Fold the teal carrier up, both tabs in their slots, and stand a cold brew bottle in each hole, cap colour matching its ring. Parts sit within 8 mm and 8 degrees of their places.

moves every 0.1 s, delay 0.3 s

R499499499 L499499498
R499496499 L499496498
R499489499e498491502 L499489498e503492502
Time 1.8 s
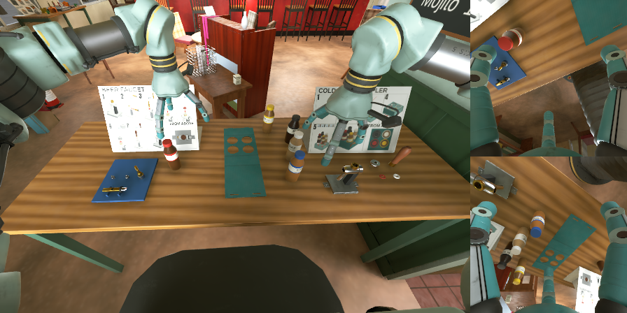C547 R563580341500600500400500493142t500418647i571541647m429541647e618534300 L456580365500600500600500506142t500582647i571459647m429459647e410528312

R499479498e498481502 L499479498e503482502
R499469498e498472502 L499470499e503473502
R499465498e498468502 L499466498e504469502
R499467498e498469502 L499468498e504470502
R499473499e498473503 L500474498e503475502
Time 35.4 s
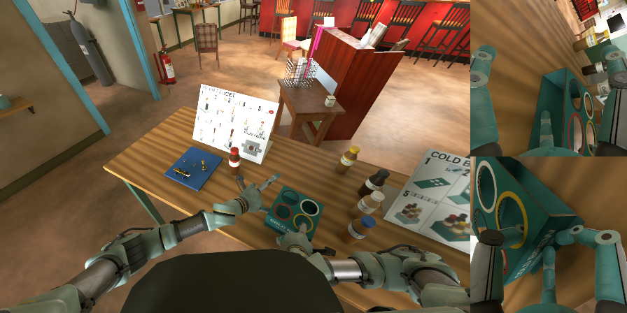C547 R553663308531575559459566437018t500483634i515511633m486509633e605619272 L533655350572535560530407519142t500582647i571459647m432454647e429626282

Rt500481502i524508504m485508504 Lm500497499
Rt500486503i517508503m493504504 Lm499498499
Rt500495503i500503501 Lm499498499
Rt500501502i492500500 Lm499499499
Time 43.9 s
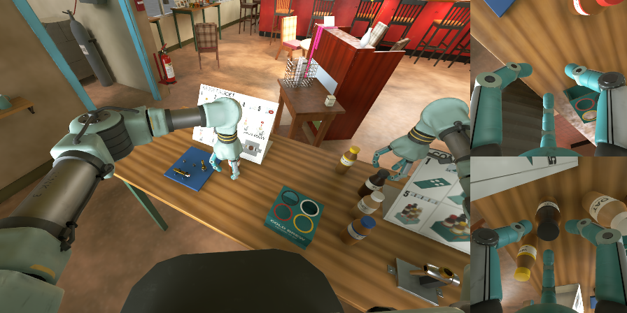C547 R639630355500600499405500470053t500466646i530517647m470517647e625580286 L493625353500600500556500583053t500534647i530483647m470483647e430560321

Rt500504500i497498500m504498500
Rt500511500i490494500m511494500
Rt500512500i490494500
Rt500512500i490494500m511494500
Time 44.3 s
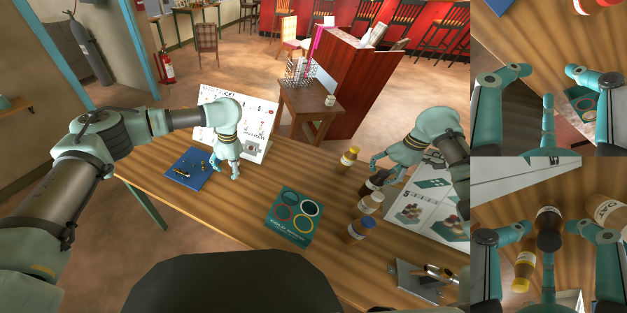C547 R640634355500600500405500470053t500466646i530517647m470517647e625582285 L493625353500600500556500583053t500534647i530483647m470483647e430560321

Rt500501500i498499499m503498499
Rt500506497i490494495m511493494
R499499498t500512493i482490489m519489488
Rt500516492i479489488m521488487
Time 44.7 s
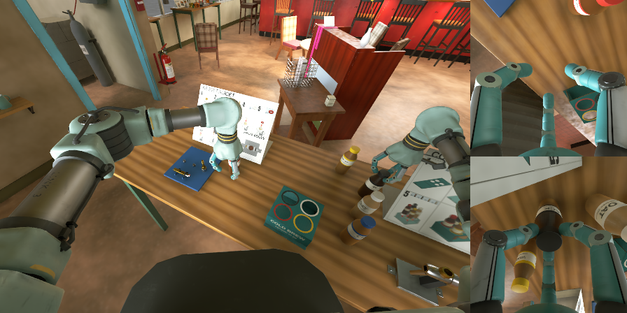C547 R640634355500600500405500470033t500477647i522512647m479513647e625582286 L493625353500600500556500583053t500534647i530483647m470483647e430560321

R498497498
R498493498m520489489
R498488498
R499479498
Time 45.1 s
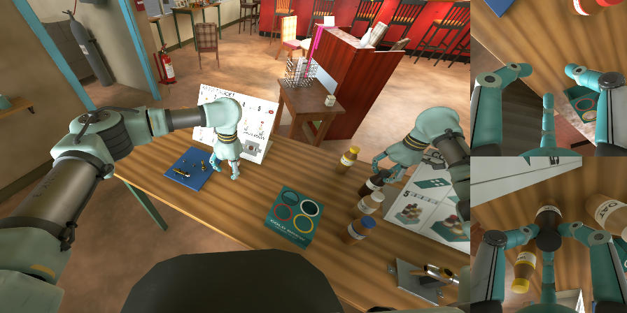C547 R640634355500600500405500470030t500477646i520511646m480511646e625582285 L493625353500600500556500583053t500534647i530483647m470483647e430560321

R495472498501501500500
R478471498501508500500t500516492i478488488m521488488
R457475497500514500500t500518490i476487485m524487485
R440479495500519500500t500521489i473485483m527485483
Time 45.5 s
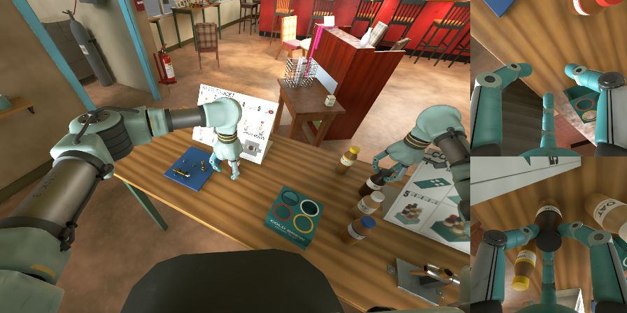C547 R639632355500600500405500470030t500477646i520511646m480511646e625581285 L493625353500600500556500583053t500534647i530483647m470483647e430560320

R433481493500521500500
R430482491500522501500t500520490
R430482490500522501500
R430482489499521501500
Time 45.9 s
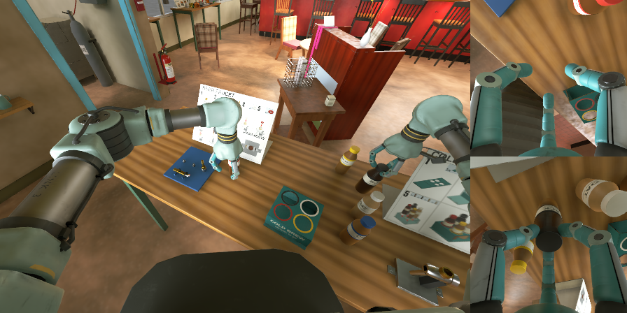C547 R630624354501600500402501481029t500478645i520511645m480511646e627578284 L493625353500600500556500583053t500534647i530483647m470483647e430560321

R430482488499521501500
R430482487499521501500
R429483486500521501500
R429484485500520501500e484493525
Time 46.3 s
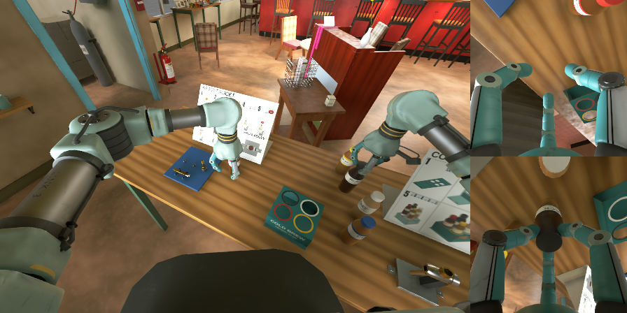C547 R608619352501600501400501504029t500478645i520511645m481511646e628574285 L493625353500600500556500583053t500534647i530483647m470483647e430560321

R430486485500521500500
R430488484500521500500
R430489484500521500500
R430492483500522501500
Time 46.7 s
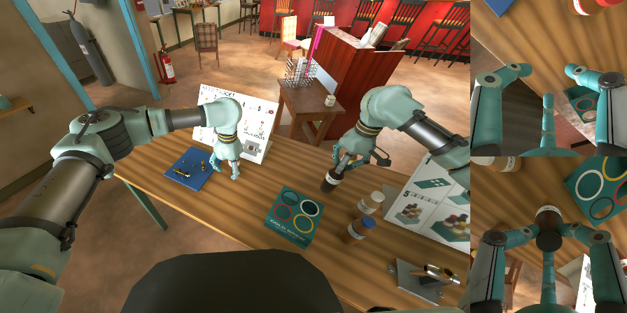C547 R587615348500600500404500526029t500478645i520511645m481511646e625571291 L493625353500600500556500583053t500534647i530483647m470483647e430560321

R433495483499521501500
R451497486499516501500
hold
R488497495
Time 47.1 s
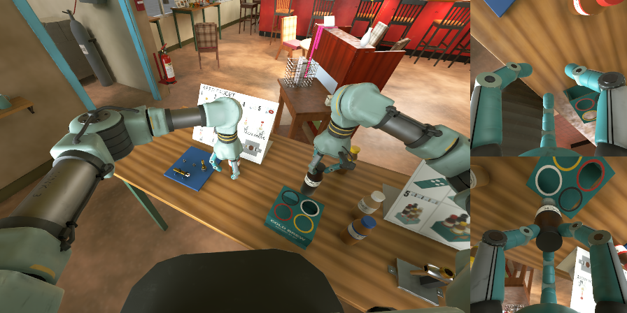C547 R565612344500600501412500547029t500478645i520511645m481511646e618567300 L494625353500600500556500583053t500534647i530483647m470483647e430560321

Re495506503
hold
R499498499
hold
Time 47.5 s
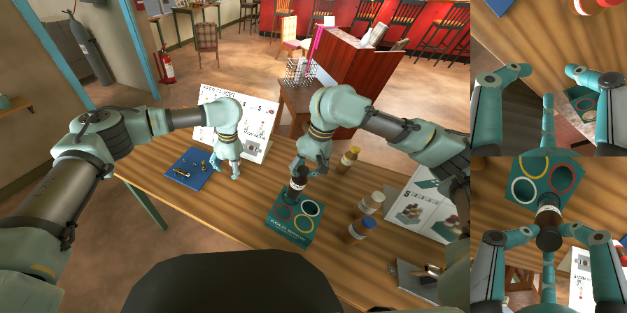C547 R554612340500600500419500559029t500478645i520511645m481511646e613565305 L494625353501600500556500583053t500534647i530483647m470483647e431560320

hold
R499503499
R499509499
R499513499
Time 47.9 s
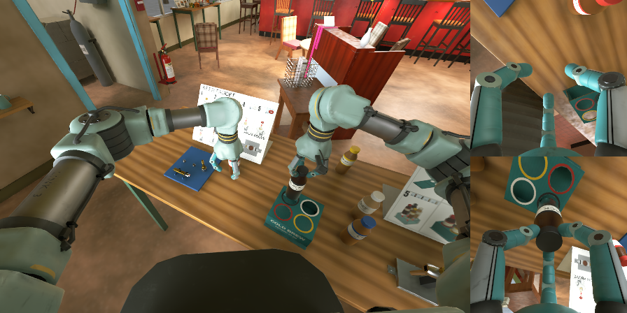C547 R553612340499600500419500559029t500478645i520511645m481511646e612567306 L494625353500600500556500583053t500534647i530483647m470483647e431560321

R499514499
R499513499
R499515498
R499522499
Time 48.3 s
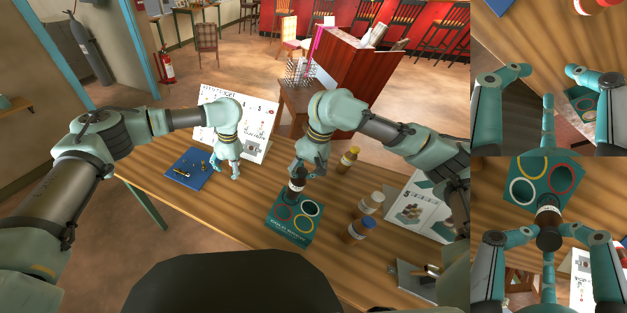C547 R553615341500600499419500559029t500478645i520511645m481511646e612569305 L494625353500600500556500583053t500534647i530483647m470483647e431560321

R499529498
R499532499
R499531499
R499524499
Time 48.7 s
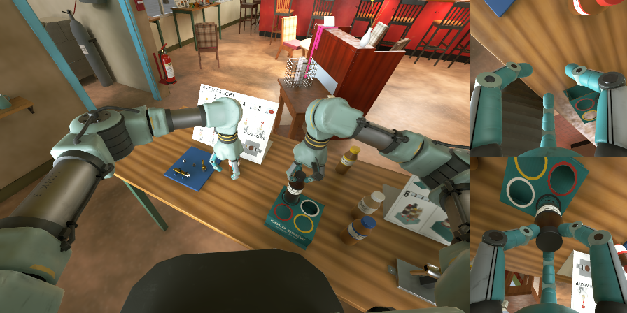C547 R553620341500600499419500559029t500478645i520511645m481511646e612573304 L494625353500600500556500583053t500534647i530483647m470483647e431560320

R500518498
R499509498
hold
hold
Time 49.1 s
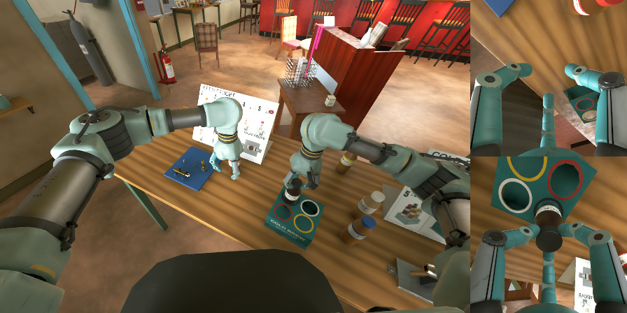C547 R553630341500600499419500559029t500478645i520511645m481511646e611580302 L494625353500600500556500583053t500534647i530483647m470483647e431560320

hold
hold
R499499499t500510496i485492493m514492493
Rt500500499i499500500m501500500
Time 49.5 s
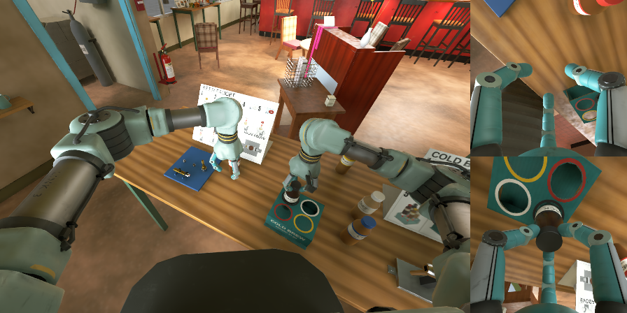C547 R553633341500600500419500559029t500478645i520511646m480511646e611581302 L494625353500600500556500583053t500534647i530483647m470483647e431560321

Rt500499500i501501500m499501500
Rt500498500i502501500m498501500
Rt500497500i503502500m497502500
Rt500497500
hold
Rt500498500i502501500m497502500
R499494498t500497501i502501500
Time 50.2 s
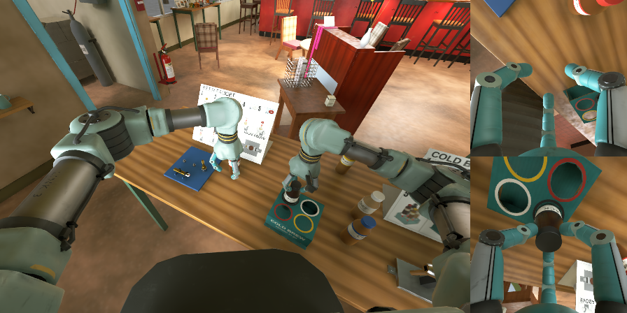C547 R553633341499600500419500559037t500474645i523513646m477513646e611582302 L494625353500600500556500583053t500534647i530483647m470483647e431560321

R499488498i502501500
R499478499t500498501
R499470499i501501500
R509468505501504500500t500496500i504503500m496502500e503482504
R525475516503511499500t500496500
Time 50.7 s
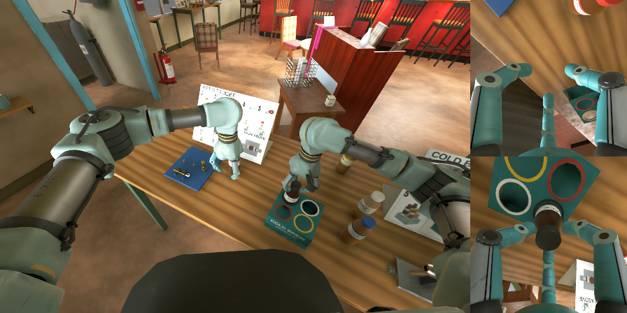C547 R553632341499600500419500559044t500470646i526515646m474515646e611581302 L494625353500600500556500583053t500534647i530483647m470483647e431560321

R541483527505517498500
R550489534506521498500
R554492537507522498500
R555493537507523498500
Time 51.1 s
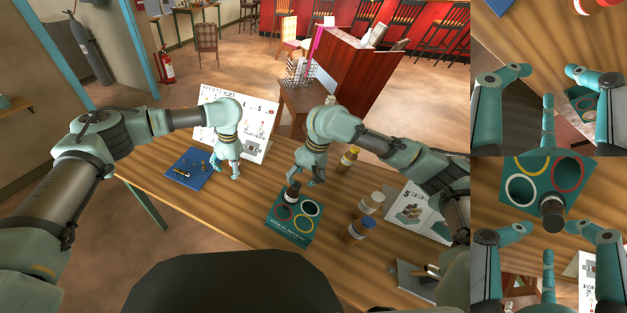C547 R559623345500600502425499566052t500466646i530517646m470517646e615574302 L494625353500600500556500583053t500534647i530483647m470483647e431560321

R556494537508523498500
R556495536508523498500
R557496536508523498500e502504496
R557497535509523499500
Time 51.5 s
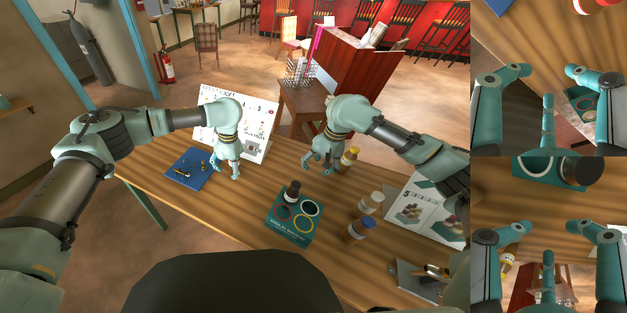C547 R574621356503600508440495580053t500466646i530517646m470517646e618573299 L494625353500600500556500583053t500534647i530483647m470483647e431560321

R558498535509523499500
R558499534509523500500
R558500533509522500500
R558501532510522501500
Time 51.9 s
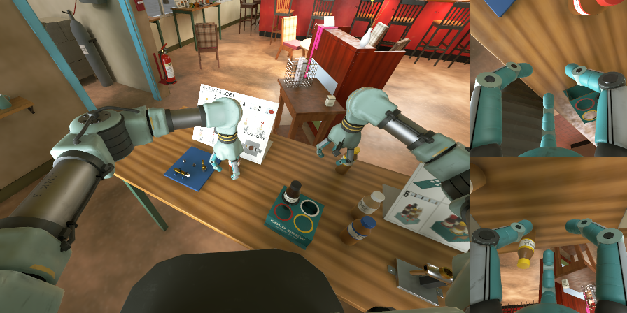C547 R592621368507599515462489592053t500466646i530518646m470517646e620573297 L494625353500600500556500583053t500534647i530483647m470483647e431560321

R559502531510522501500
R559504529510522501500
R550503523509519501500
R532502514
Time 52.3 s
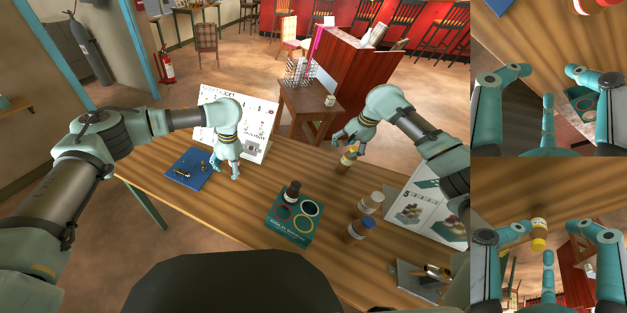C547 R611621379510597522486480597053t500466646i530518646m470517646e619573297 L493626353500600500556500583053t500534647i530483647m470483647e430560321

hold
hold
hold
hold
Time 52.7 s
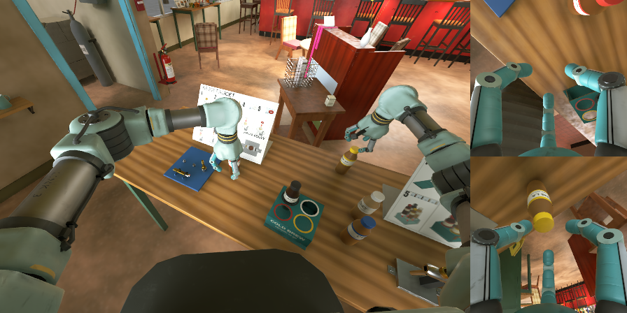C547 R626623387513595527504472596053t500466646i530518646m470517646e616573300 L493626353500600500556500583053t500534647i530483647m470483647e430560320

hold
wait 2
R499497499
hold
hold
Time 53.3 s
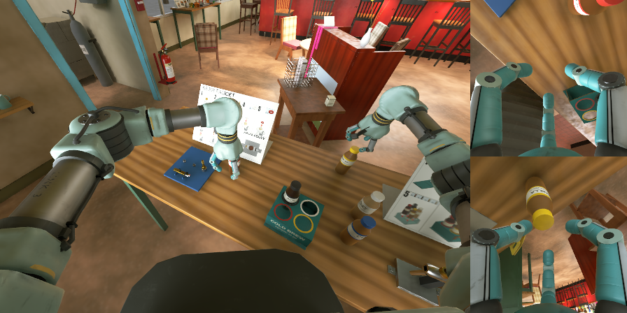C547 R626623387514595528505471596053t500466646i530518646m470517646e616573300 L493626353500600500556500583053t500534647i530483647m470483647e430560320

R498497498
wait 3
R499511496
R500523494
R500530494
R500527496
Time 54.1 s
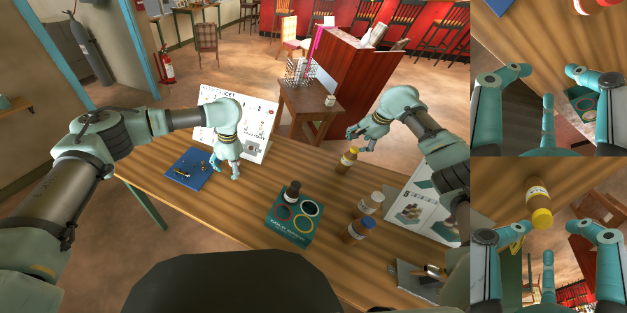C547 R626623387514595528505471596053t500466646i530518646m470517646e616573300 L493626353500600500556500583053t500534647i530483647m470483647e430560320

R499518497
R499509498
hold
Rt500504500i497498500m503499500
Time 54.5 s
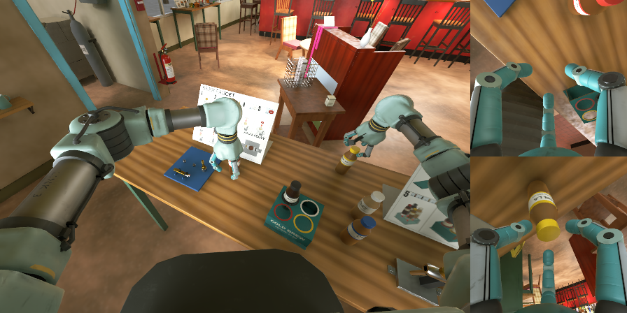C547 R627631386514595528505471596053t500466646i530518646m470517646e616577299 L493626353500600500556500583053t500534647i530483647m470483647e430560320

Rt500512500i491494500m510495500
Ri491494500
Rt500512500i490495500m510494500
Rt500505500i491495500m509495500
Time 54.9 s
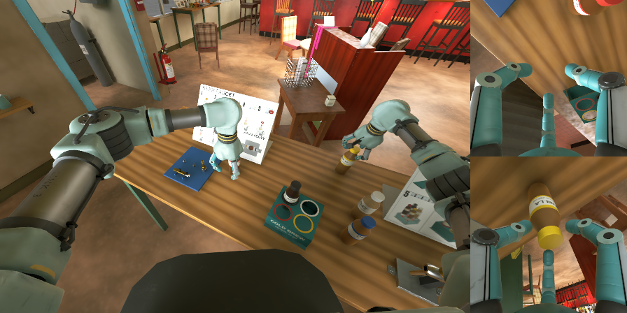C547 R627633386514595528505471596052t500467646i530517646m470517646e616578298 L493626353500600500556500583053t500534647i530483647m470483647e430560320

Rt500504498i495497498m505497498
Rt500513494i483490491m517490491
Rt500522488i473485482m527485482
R499497499t500524487i471484481m529484480
